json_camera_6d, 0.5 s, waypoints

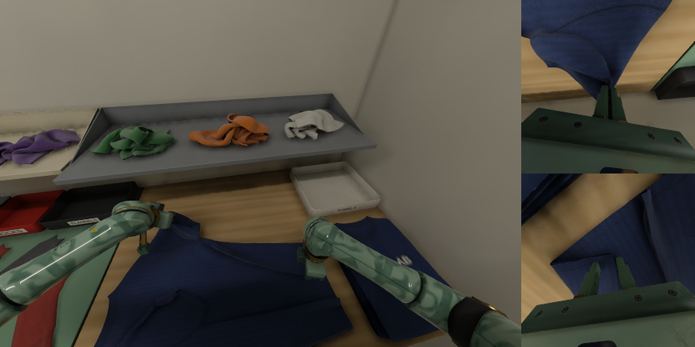R 153 312 563, 1 77 64, -12 64 -76, 30. L -343 156 628, -12 21 97, -98 -20 -8, 3. Base. Head 0 40. Camera 639, 0 -76 -64
{"right": {"position": [0.153, 0.312, 0.563], "rotation": [0.993, 0.069, -0.095, -0.117, 0.640, -0.760], "gripper": 0.030}, "left": {"position": [-0.343, 0.156, 0.628], "rotation": [-0.182, 0.955, -0.232, -0.976, -0.205, -0.078], "gripper": 0.003}, "base": [0.000, 0.000, 0.000], "head": [-0.001, 0.699]}

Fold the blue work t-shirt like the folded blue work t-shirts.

{"right": {"position": [0.151, 0.320, 0.570], "rotation": [0.993, 0.069, -0.094, -0.116, 0.640, -0.760], "gripper": 0.030}, "left": {"position": [-0.343, 0.156, 0.628], "rotation": [-0.182, 0.955, -0.232, -0.976, -0.205, -0.078], "gripper": 0.006}, "base": [0.000, 0.000, 0.000], "head": [-0.001, 0.699]}
